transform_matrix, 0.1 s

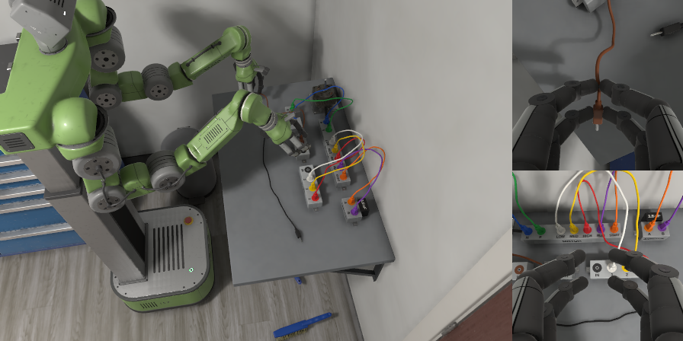R 632 -100 194, 62 0 -78, 0 -100 0, 24, tips 18 -20 147, 18 20 146, -18 20 147, -18 -20 147. L 528 251 83, 17 -3 -99, -56 -82 -7, 0, tips 18 9 144, 18 -7 144, -18 -10 145, -18 12 145. Base. Camera 440 -899 1246, 3 56 -82, 99 -14 -6
right matrix: 0.784 -0.002 0.620 0.632 -0.004 -1.000 0.001 -0.100 0.620 -0.003 -0.784 0.194; gripper: 0.024; thumb: 0.018 -0.020 0.147; index: 0.018 0.020 0.146; middle: -0.018 0.020 0.147; ring: -0.018 -0.020 0.147
left matrix: 0.810 -0.562 0.168 0.528 -0.565 -0.825 -0.031 0.251 0.156 -0.069 -0.985 0.083; gripper: 0.000; thumb: 0.018 0.009 0.144; index: 0.018 -0.007 0.144; middle: -0.018 -0.010 0.145; ring: -0.018 0.012 0.145
base: 0.000 0.000 0.000

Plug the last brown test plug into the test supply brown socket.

right matrix: 0.784 -0.002 0.620 0.632 -0.004 -1.000 0.001 -0.100 0.620 -0.004 -0.784 0.194; ring: -0.018 -0.020 0.146
left matrix: 0.815 -0.489 0.309 0.546 -0.500 -0.865 -0.051 0.233 0.293 -0.113 -0.950 0.102; thumb: 0.019 -0.008 0.135; index: 0.018 0.019 0.129; middle: -0.018 0.018 0.129; ring: -0.018 -0.018 0.128
